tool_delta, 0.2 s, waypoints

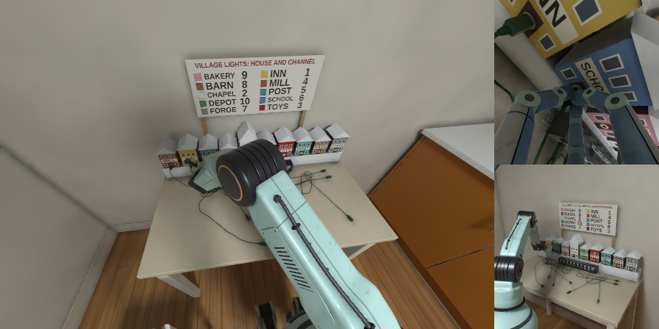R -192 595 600, -10 48 87, 84 -43 33, 2, tips 0 -12 146, 1 0 140, -12 6 146. Base. Camera 1503, 0 71 70, 100 0 0

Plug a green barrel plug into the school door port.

R503502509500500500503t500518490i489494492m525487483 B501500500
